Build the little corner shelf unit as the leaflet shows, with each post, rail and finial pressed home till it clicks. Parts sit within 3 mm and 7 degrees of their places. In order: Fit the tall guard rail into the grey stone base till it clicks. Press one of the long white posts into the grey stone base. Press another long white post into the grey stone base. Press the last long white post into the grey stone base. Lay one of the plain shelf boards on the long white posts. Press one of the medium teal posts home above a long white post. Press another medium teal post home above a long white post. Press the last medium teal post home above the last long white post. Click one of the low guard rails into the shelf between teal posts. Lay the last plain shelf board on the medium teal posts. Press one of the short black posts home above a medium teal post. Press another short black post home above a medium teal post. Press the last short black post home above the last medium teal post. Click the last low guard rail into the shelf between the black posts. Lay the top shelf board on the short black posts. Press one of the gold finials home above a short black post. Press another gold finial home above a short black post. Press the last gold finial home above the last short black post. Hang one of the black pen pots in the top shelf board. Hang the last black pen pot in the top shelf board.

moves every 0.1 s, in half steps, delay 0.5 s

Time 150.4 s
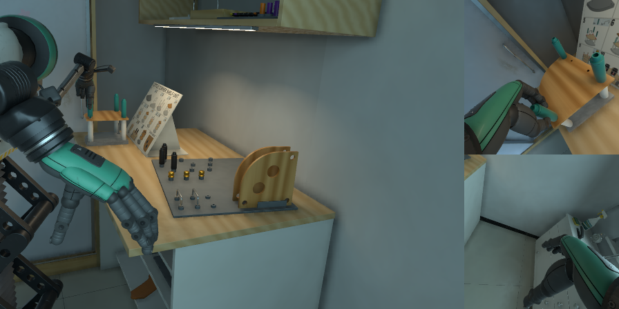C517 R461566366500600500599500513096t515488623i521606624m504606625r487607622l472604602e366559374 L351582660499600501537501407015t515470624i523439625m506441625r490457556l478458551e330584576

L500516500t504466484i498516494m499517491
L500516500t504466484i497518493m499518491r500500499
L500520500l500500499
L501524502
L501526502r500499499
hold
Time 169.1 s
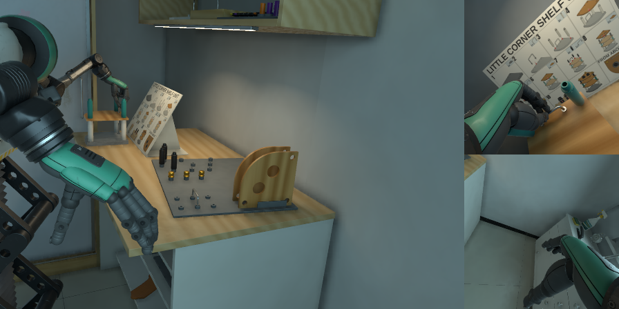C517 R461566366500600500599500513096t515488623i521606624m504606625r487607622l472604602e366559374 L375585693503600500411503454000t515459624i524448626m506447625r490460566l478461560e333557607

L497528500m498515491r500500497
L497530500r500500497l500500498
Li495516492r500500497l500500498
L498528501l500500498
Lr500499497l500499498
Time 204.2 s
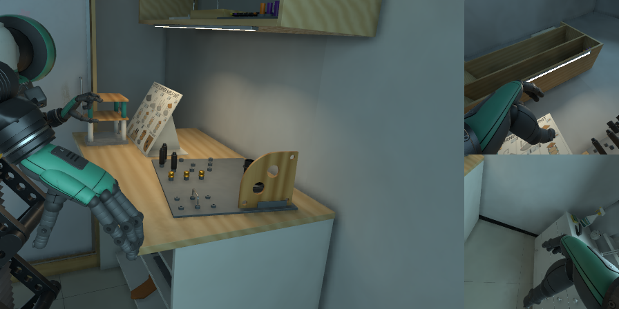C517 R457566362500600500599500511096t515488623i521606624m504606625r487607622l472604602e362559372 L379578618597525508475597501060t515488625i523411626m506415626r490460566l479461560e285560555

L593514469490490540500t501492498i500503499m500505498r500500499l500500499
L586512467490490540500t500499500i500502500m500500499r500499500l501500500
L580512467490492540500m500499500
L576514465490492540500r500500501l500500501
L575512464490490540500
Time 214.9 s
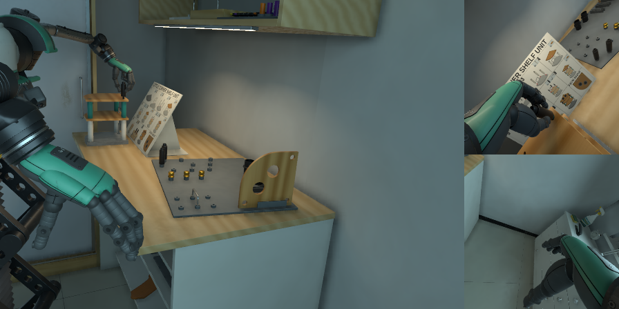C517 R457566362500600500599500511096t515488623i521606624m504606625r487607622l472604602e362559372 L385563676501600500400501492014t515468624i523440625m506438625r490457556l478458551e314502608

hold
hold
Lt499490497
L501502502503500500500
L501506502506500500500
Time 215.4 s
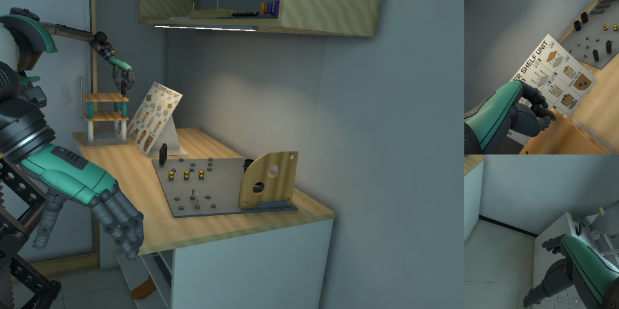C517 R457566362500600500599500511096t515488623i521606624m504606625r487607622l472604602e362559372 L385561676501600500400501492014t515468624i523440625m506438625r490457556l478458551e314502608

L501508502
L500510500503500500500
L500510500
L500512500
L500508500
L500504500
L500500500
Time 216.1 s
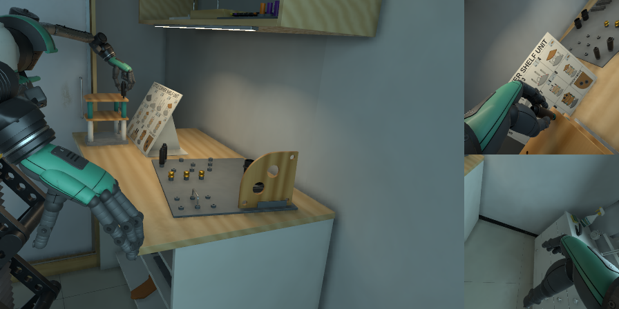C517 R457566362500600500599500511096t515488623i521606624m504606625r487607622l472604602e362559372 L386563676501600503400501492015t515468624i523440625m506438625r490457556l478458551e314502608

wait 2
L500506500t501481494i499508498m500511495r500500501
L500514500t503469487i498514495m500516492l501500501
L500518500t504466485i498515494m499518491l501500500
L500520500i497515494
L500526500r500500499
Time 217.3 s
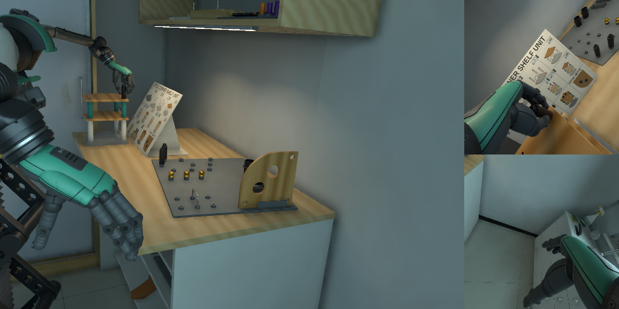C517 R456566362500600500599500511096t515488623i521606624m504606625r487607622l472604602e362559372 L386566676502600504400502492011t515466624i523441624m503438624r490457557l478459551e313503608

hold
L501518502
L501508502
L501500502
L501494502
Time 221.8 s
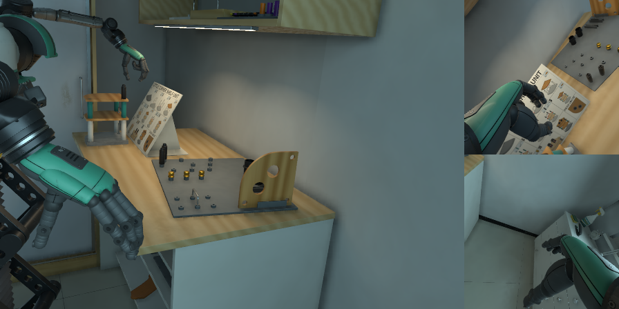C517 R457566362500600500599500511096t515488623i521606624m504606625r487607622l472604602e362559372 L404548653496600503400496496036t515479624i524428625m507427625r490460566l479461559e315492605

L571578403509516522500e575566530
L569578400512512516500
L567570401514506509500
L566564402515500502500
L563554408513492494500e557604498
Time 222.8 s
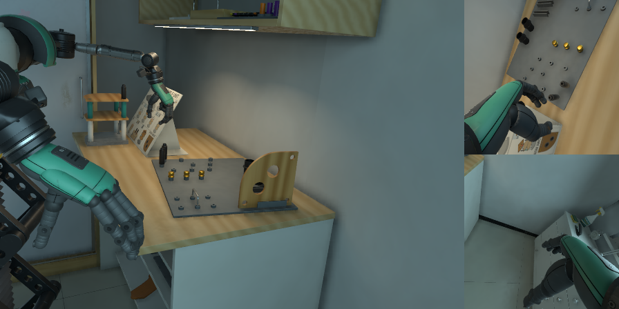C517 R457566362500600499599500511096t515488623i521606624m504606625r487607622l472604602e362559372 L436582611466592518408464513036t515479624i524428625m507427625r490460566l479461559e348525617

L512504489497446473500e495596449
L501504504496444474500e489586448
L490504516496444477500e484574448
L482504521497446479500e481564451
L477504525498450483500e482550455
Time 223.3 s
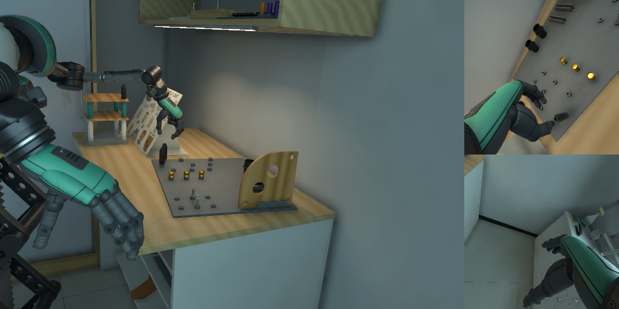C517 R457566362500600500599500511096t515488623i521606624m504606625r487607622l472604602e362559372 L447589596480597514403483482036t515479624i524428625m507427625r490460566l479461559e353553609

L476506524498458489500e485540462
L479504521498468491500e488528471
L485504516500478494500e491518481
L489502509500486497500e495510488
L497500503
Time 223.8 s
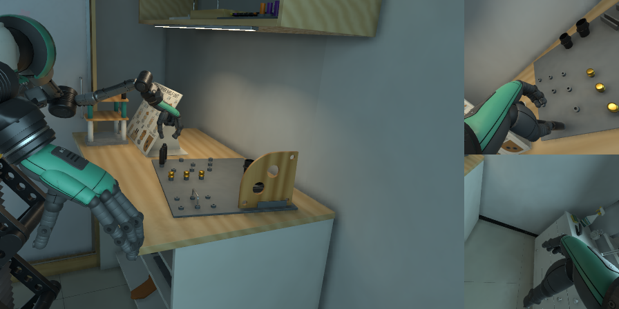C517 R457566362500600500599500511096t515488623i521606624m504606625r487607622l472604602e362559372 L446590598497600504421500438036t515479624i524428625m507427625r490460566l479461559e348571596

hold
hold
L500510500
L499522498500502500500
L499528498
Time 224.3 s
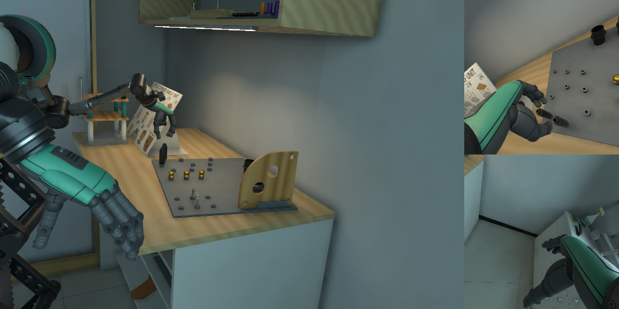C517 R457566362500600500599500511096t515488623i521606624m504606625r487607622l472604602e362559372 L442591602502600502438503422036t515479624i524428625m507427625r490460566l479461559e346575591

L499522498
L499512498
hold
hold
hold
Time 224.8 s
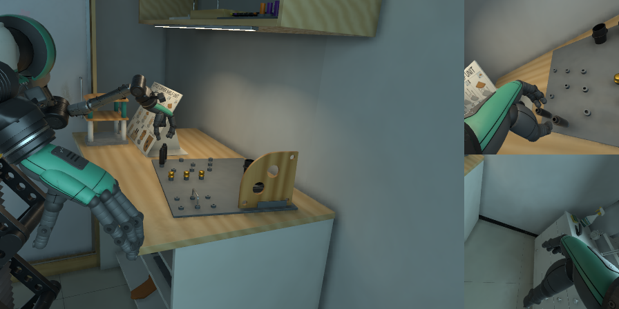C517 R457566362500600500599500511096t515488623i521606624m504606625r487607622l472604602e362559372 L442594602502600502437503422036t515479624i524428625m507427625r490460566l479461559e345576590

L496520498
L495540497503500500500t500498500i500501501m500502500
L495558497t500497500i499500501
L499560498t500492499i499503500m499504499r500499498l500500498
L499556498t500499500i500502500m500501500r499500500l501500500
L500542500t500502500i500501500r500500501l500500501
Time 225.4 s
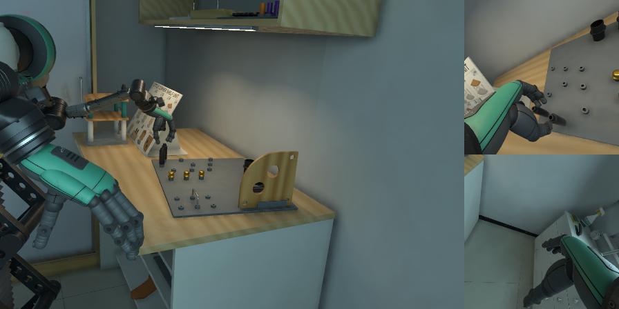C517 R457566362500600500599500511096t515488623i521606624m504606625r487607622l472604602e362559372 L442596602502600502437503422036t515479624i524428625m507427625r490460566l479461559e344576590

L500524500
L500508500
hold
Lt500498500i500504500m500503500
Lt500496500i500506500m500505500
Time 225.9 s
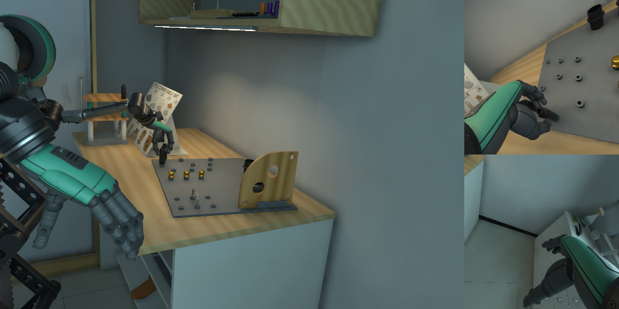C517 R457566362500600500599500511096t515488623i521606624m504606625r487607622l472604602e362559372 L441610602502600504437504422029t515474624i524430625m506430625r490460565l479461559e340579586

Li500506500m500505500
Lt500496501i500506500m500505500
Li500506500m500505500
Lt500496500i500506500m500505500
Lt500494500i500506500m500505500
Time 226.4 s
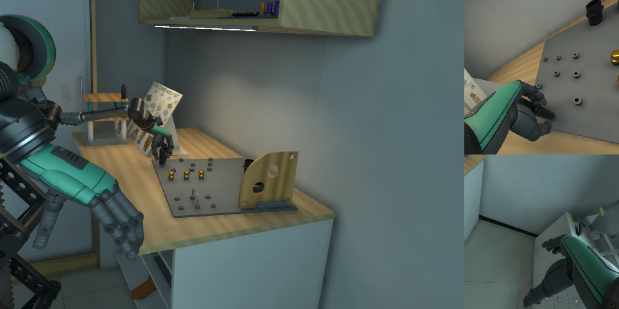C517 R457566362500600500599500511096t515488623i521606624m504606625r487607622l472604602e362559372 L441612602502600504437504422030t515476624i524432626m507431625r490460566l478461560e340579586

Lt500499500i500501500m500505500
Lt500496499i499504499m499501499
Lt501491497i499506498m499503498r500500498l501500498
Lt501487496i499507497m499503497r500500497
Lt501490498i499506498m500503499l501500497
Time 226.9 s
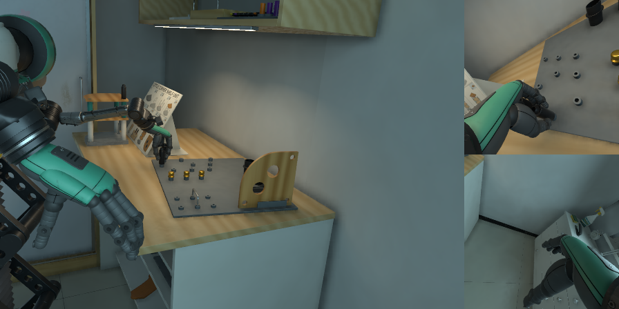C517 R457566362500600500599500511096t515488623i521606624m504606625r487607622l472604602e362559372 L441612602502600504437504422017t515472625i524440626m507439626r490460566l478461560e340579586

Lt501490498m500503499r500500497
Lr500500497l500500497
Lm500504498r500500497
Lt501490497r500500497l500500498
Lr500500497l500499498
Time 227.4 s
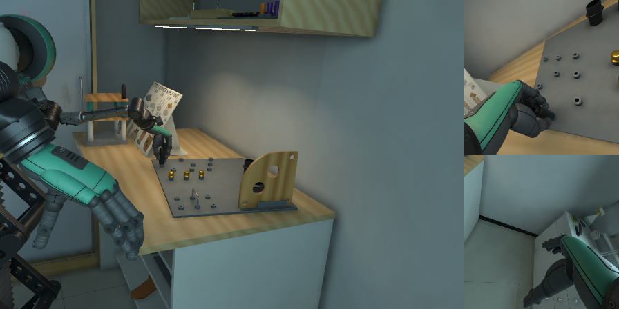C517 R457566362500600500599500511096t515488623i521606624m504606625r487607622l472604602e362559372 L441612602502600504437504422015t515471624i524441626m506440625r490460564l479461558e340579586

Li499507497l500499498
L500490500t501489497r500499498l500499498
L498472501l500499498
L491456505r499499499
L481446512500498500500t501488497i498507498r499499499l500499499e492486518
L466438519498496501500
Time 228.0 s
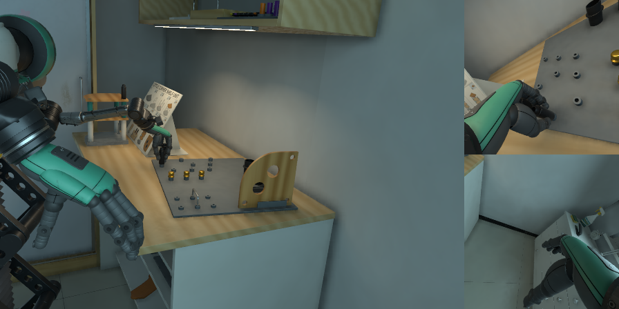C517 R457566362500600500599500511096t515488623i521606624m504606625r487607622l472604602e362559372 L441612602502600504437504422015t515470624i524441626m506440625r491460559l479460554e340579586

L453422528500496500500t501487497m500505499r500499499
L443412532500496500500r500499499
L440406534500496500500m500505498r500498499
L439406540500494503500
L439410546500494503500
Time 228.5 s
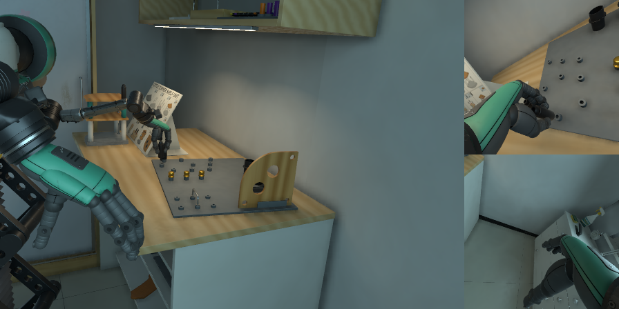C517 R457566362500600500599500511096t515488623i521606624m504606625r487607622l472604602e362559372 L438603603502600504438504422015t515470624i524441626m506440625r490459557l478458551e338576589

L438414554501494502500
L437420561501494502500
L436426570500492500500
L437434577500492500500e492484515
L438440584501492502500
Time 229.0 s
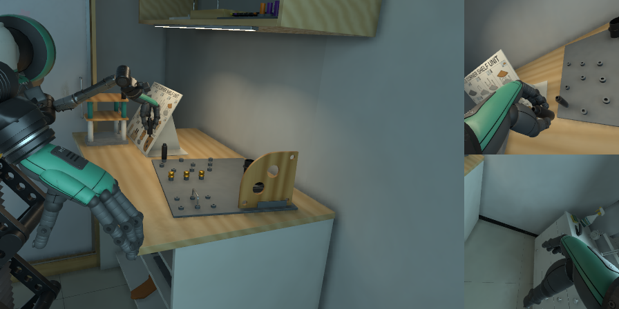C517 R457566362500600500599500511096t515488623i521606624m504606625r487607622l472604602e362559372 L424581612502600504441504419015t515470625i524441626m506440625r490457556l478458551e333573592

L439446588501492502500
L440450590501490502500
L440452590501490502500
L439450591501492502500
L439452591501492502500
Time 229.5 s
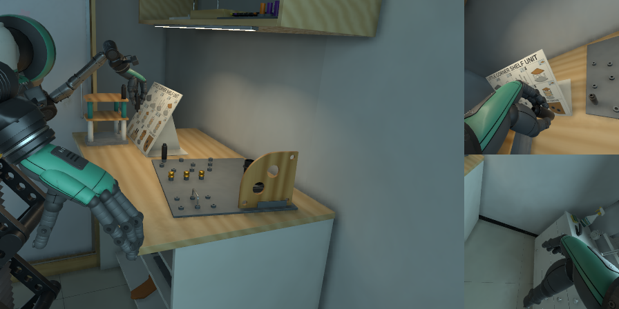C517 R457566362500600500599500511096t515488623i521606624m504606625r487607622l472604602e362559372 L408563629502600504446504416015t515470625i524441626m506440625r490457556l478458551e330569595

L439452591503490500500
L440452590503490500500e498458528
L441456594503490500500e497454530
L444462597503490500500
L448478602503490500500
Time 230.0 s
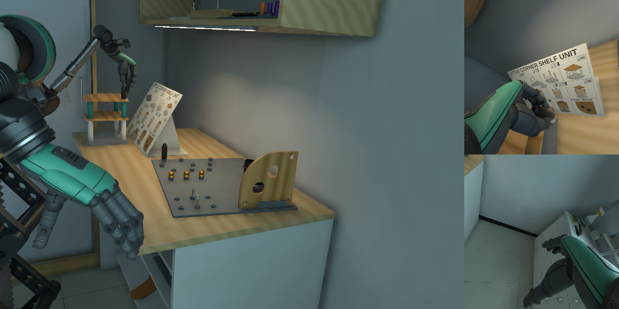C517 R457566362500600500599500511096t515488623i521606624m504606625r487607622l472604602e362559372 L392550651501600504452504412015t515470625i524441626m506440625r490457556l478458551e331563601

L455496606501490502500
L463520610501490502500
L476538609503490500500
L482552604504492502500
L487558597504492502500
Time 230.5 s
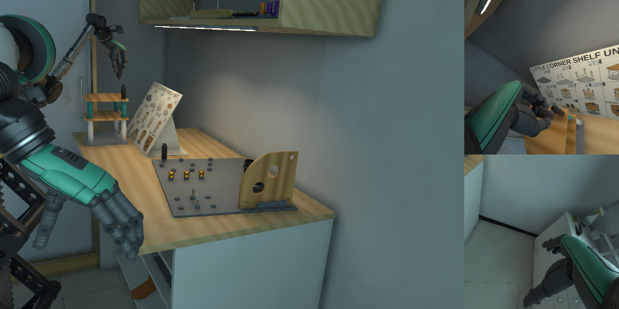C517 R457566362500600500599500511096t515488623i521606624m504606625r487607622l472604602e362559372 L377540675501600504460504409015t515470625i524441626m506440625r490457556l478458551e332553608

L490556573
L494550542504496499500
L499538517e493510495
L500522503503498500500
L500506500
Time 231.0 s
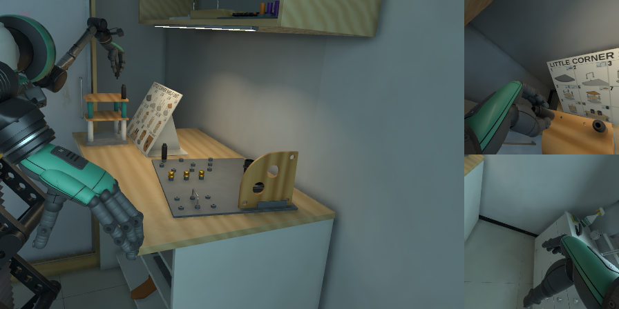C517 R457566362500600500599500511096t515488623i521606624m504606625r487607622l472604602e362559372 L370548701500600503466503406015t515470625i524441626m506440625r490457556l478458551e335543612

hold
hold
L496512501497500503500
L490526501494500502500
L487530501494500502500t502488496i498508497
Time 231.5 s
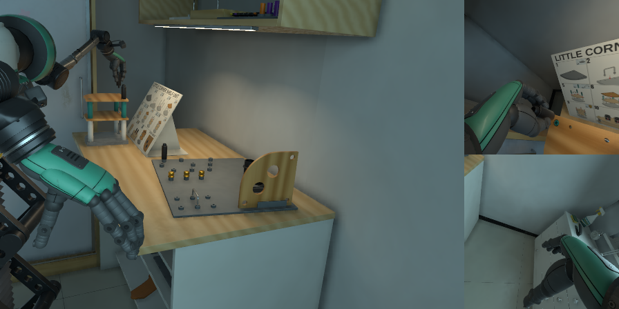C517 R457566362500600500599500511096t515488623i521606624m504606625r487607622l472604602e362559372 L369557709500600505468504405015t515470625i524441626m506440625r490457556l478458551e335543612

L489528502494500502500
L494520502
L498514501
L500512500
L499510498
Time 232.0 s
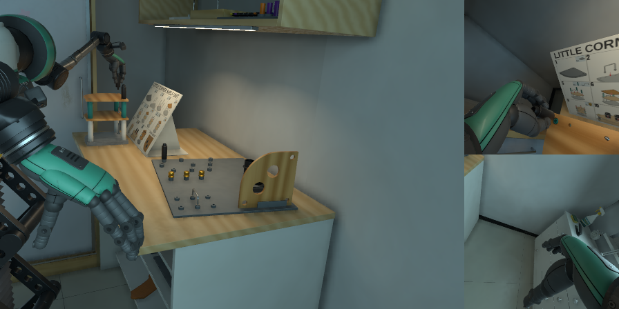C517 R457566362500600500599500511096t515488623i521606624m504606625r487607622l472604602e362559372 L367561709498600502468502405015t515470625i524441626m506440625r490457556l478458551e335544612

L500506500
hold
hold
hold
L500506500t502478493i498512496m499508496r500501501
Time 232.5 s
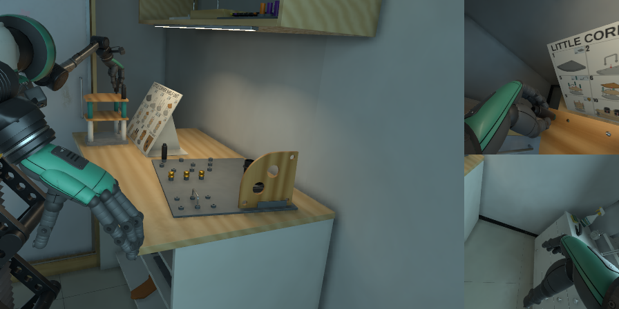C517 R457566362500600500599500511096t515488623i521606624m504606625r487607622l472604602e362559372 L366565709497600500468499405015t515470624i524441625m506441625r490457556l478458551e335545612

L499514498t504467486i497518493m499514493l500500501
L499518498t505464484i497520492m499515493
L500520500m499515493r500499500l501500500
L500526500m499516492r500499499
L498530501l500500499
Li492514493m501518491
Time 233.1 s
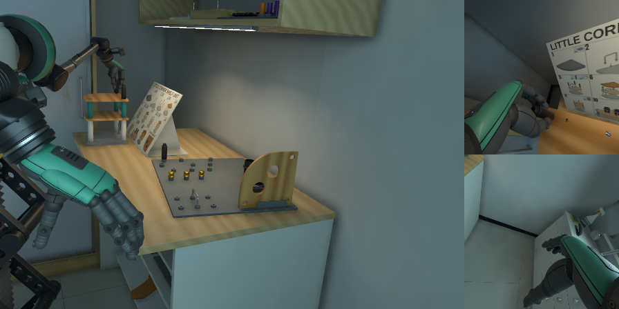C517 R457566362500600500599500511096t515488623i521606624m504606625r487607622l472604602e362559372 L366567709497600500468500405014t515470624i524441626m506441625r490457556l478458551e334546611

L498528504
Lt505467485i493513494m500517492
L498528504
Li497516493m499519491
L497522505
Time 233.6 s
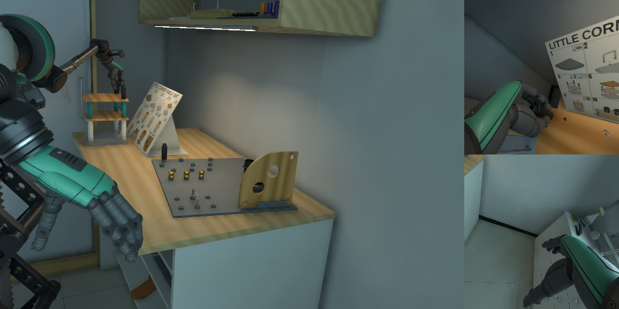C517 R457567361500600500599500511096t515488623i521606624m504606625r487607622l472604602e362559372 L366568708498600502468501405009t514467623i528447624m504440625r490457556l478458551e334547611

L497512505
L498504504i495513494
L500496503
L501492502
hold
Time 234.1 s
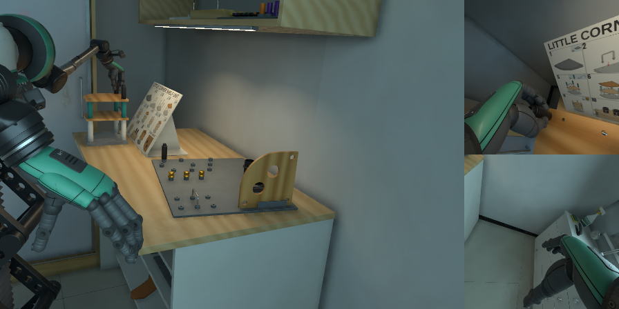C517 R457567361500600500599500511096t515488623i521606624m504606625r487607622l472604602e362559372 L367568708498600502468501405010t512467623i525446625m504438625r490457556l478458551e334547611

hold
hold
L500496503t505474490i496510496m500515493
L500498503t502491498i499503499m500505498
Lt500501500i500499500m500499500
